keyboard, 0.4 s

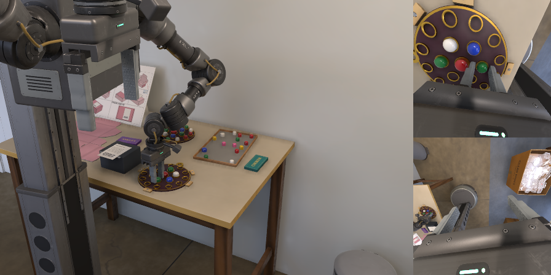R -129 188 510, 0 100 0, -30 0 -96, 110. L -180 753 1278, 0 100 0, -55 0 -84, 31. Base. Camera 779, 0 42 91, 100 0 0

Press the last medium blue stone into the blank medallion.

L> r9
